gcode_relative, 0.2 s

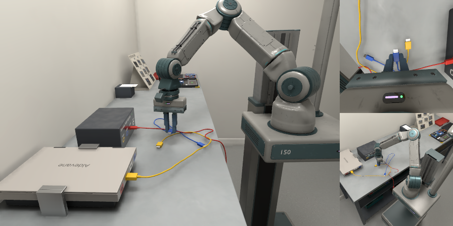R 73 -450 68, 1 1 -100, -28 -96 -1, 16. Base. Camera 841 -433 398, -94 -2 -33, -1 100 -3

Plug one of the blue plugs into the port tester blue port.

G91 G1 X-7.4 Y-25.4 Z1.3 A0.1 B-0.2 C-18.8 S0.0
